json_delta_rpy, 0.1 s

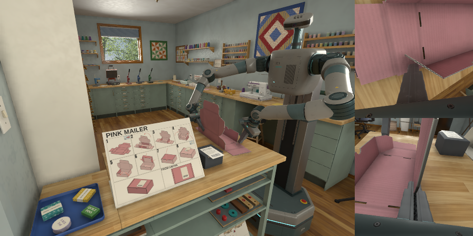R 617 -231 49, 8 90 -42, 100 -8 0, 2. L 503 28 32, -5 -47 -88, -7 -88 48, 0. Base. Camera 1344 823 544, -41 -86 -30, -90 44 -1

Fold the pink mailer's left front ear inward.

{"right": {"grip": 0.00}, "left": {"position": {"x": 3.1, "y": -13.1, "z": 0.3}, "rotation": {"roll": -1.6, "pitch": 0.2, "yaw": -0.1}}}
